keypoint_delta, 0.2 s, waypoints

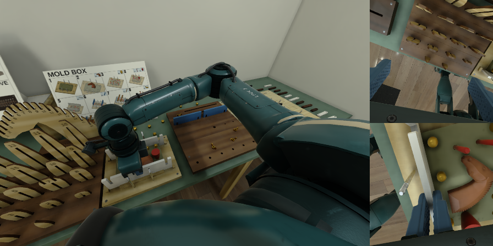R -149 383 189, 0 100 0, -37 0 93, 7. L -490 143 96, 0 100 0, 85 0 52, 110. Base. Head -31 43. Camera 440, 0 68 73, 100 0 0

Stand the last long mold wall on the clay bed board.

R500503500497500507503500493 L500500500 B500500500 E501500
